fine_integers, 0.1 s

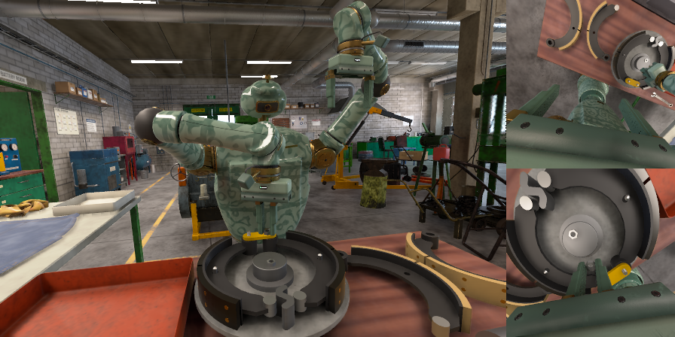R 495 -66 138, 0 -1 -100, -46 -89 1, 18. L 408 194 437, 0 0 -100, 17 -98 0, 110. Base. Camera 1017 -167 358, -98 14 -14, 14 99 -4
49487,-6618,13773,30401,-7443,-33,1759,40756,19402,43712,31262,2727,-63,11000,0,0,0

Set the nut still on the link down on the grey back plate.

51367,-7194,12216,29250,-11379,-43,0,40766,19413,43701,31261,2727,-71,11000,8,-1,0
